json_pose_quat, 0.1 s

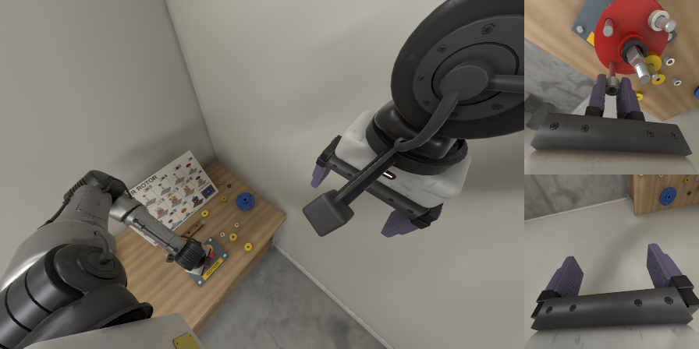R 379 27 742, 0 0 -100, 0 100 0, 94. L 135 294 152, 0 0 -100, 86 51 0, 19. Base. Camera 213 47 960, 41 37 -83, 67 -74 0
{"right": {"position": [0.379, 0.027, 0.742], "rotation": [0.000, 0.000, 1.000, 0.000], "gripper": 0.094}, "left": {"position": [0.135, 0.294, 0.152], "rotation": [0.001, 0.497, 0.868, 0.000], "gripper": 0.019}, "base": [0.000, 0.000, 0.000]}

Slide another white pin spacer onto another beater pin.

{"left": {"position": [0.135, 0.294, 0.140], "gripper": 0.013}}
